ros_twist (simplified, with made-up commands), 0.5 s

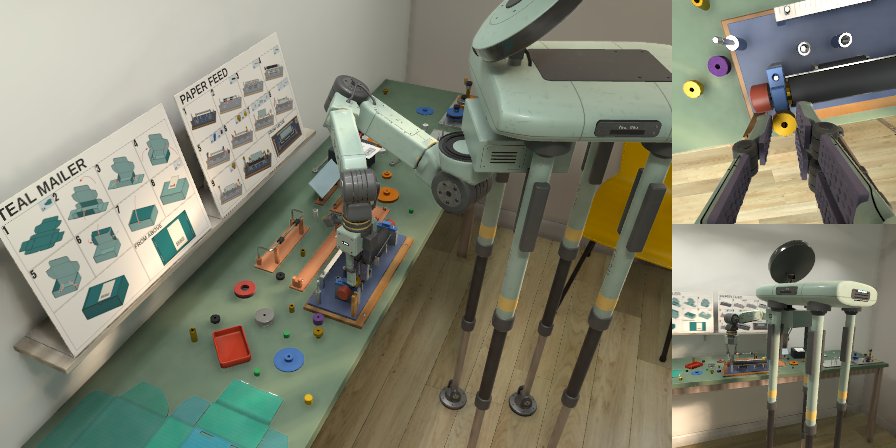R 476 161 892, 0 0 -100, -58 -81 0, 22. Base. Camera 499 1197 1826, 2 -80 -61, -100 -2 0

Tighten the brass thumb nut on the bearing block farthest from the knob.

twist: {linear: {x: -0.001, y: 0.000, z: 0.000}, angular: {x: 0.00, y: 0.00, z: -0.87}}
gripper: {position: 0.010}
cmd_vel: {linear: {x: 0.000, y: 0.000}, angular: {z: 0.000}}
